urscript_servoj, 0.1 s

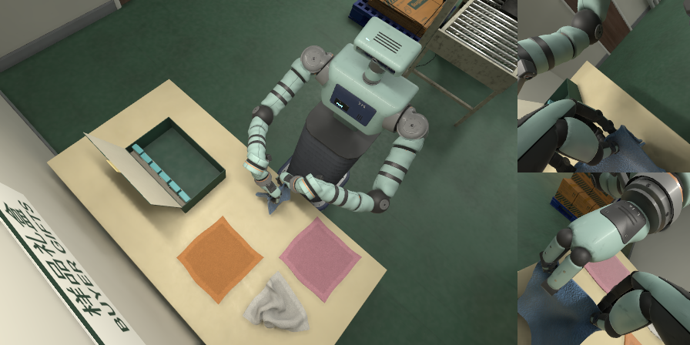R joints 65 18 -25 71 102 -107 -11, 560 -14 137, 0 -1 -100, 5 100 -1, 3, tips 14 33 103, 14 49 105, 2 49 105. L joints 64 28 -41 90 108 -95 -4, 485 -9 136, 0 0 -100, 4 100 0, 3, tips 14 -31 104, 24 -44 104, 4 -48 104. Torso joints 237. Base. Camera 949 142 1257, -35 -22 -91, -65 75 7
servoj([1.1323, 0.3191, -0.4333, 1.2398, 1.7860, -1.8597, -0.1857]) # right
rq_move(246) # right
set_thumb([0.014, 0.033, 0.103]) # right
set_index([0.014, 0.049, 0.105]) # right
set_middle([0.002, 0.049, 0.105]) # right
servoj([1.1219, 0.4857, -0.7131, 1.5669, 1.8909, -1.6512, -0.0671]) # left
rq_move(247) # left
set_thumb([0.014, -0.031, 0.104]) # left
set_index([0.024, -0.044, 0.104]) # left
set_middle([0.004, -0.048, 0.104]) # left
set_torso([0.237])
set_base([0.000, 0.000, 0.0000])

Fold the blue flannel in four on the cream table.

servoj([1.1065, 0.3698, -0.4207, 1.2877, 1.8298, -1.8885, -0.1757]) # right
rq_move(254) # right
set_thumb([0.016, 0.057, 0.092]) # right
set_index([0.016, 0.032, 0.097]) # right
set_middle([0.004, 0.039, 0.100]) # right
servoj([1.1475, 0.4356, -0.7293, 1.5429, 1.8611, -1.6415, -0.0409]) # left
rq_move(255) # left
set_thumb([0.017, -0.058, 0.091]) # left
set_index([0.016, -0.030, 0.097]) # left
set_middle([0.004, -0.040, 0.101]) # left
set_base([0.000, 0.000, 0.0002])
